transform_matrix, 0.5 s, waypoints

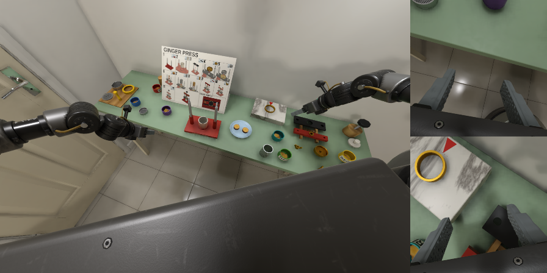R 495 -617 96, 42 11 -90, 26 -97 1, 78. L 557 195 77, 46 -27 -85, -50 -87 0, 65. Base. Camera 117 -15 648, 51 -11 -85, -21 -98 0
right matrix: 0.869 0.261 0.420 0.495 0.238 -0.965 0.106 -0.617 0.433 0.008 -0.901 0.096; gripper: 0.078
left matrix: 0.736 -0.498 0.459 0.557 -0.421 -0.867 -0.265 0.195 0.530 0.002 -0.848 0.077; gripper: 0.065
base: 0.000 0.000 0.000

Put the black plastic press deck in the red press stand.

right matrix: 0.648 0.740 0.181 0.472 0.716 -0.672 0.186 -0.676 0.259 0.009 -0.966 0.092
left matrix: 0.736 -0.498 0.459 0.557 -0.421 -0.867 -0.266 0.195 0.530 0.002 -0.848 0.077
